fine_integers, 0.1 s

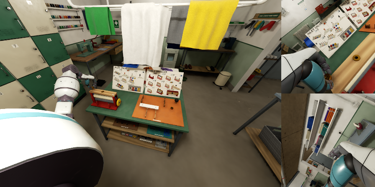R 396 -562 411, 91 39 15, 39 -92 3, 119, tips 21 -14 152, 30 130 154, 6 130 155. L 463 927 194, -2 2 -100, -99 -12 2, 19, tips 22 -38 153, 30 -77 155, 6 -78 155. Base. Head 37 39. Camera 133 52 749, 62 47 -63, 61 -79 0
39615,-56184,41091,-18405,-4106,-21534,11900,2134,-1356,15192,2994,12956,15361,577,13025,15452,46273,92727,19444,-23543,20780,400,1894,2159,-3836,15316,3014,-7709,15464,565,-7833,15483,0,0,0,6534,6787

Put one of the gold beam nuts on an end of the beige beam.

39636,-56186,41091,-18412,-4097,-21536,11900,2125,-1353,15192,2996,12954,15362,572,13023,15453,46009,92739,19443,-18747,25276,147,408,2159,-3936,15316,3014,-7609,15464,565,-7633,15483,-12,-7,4,6512,6789
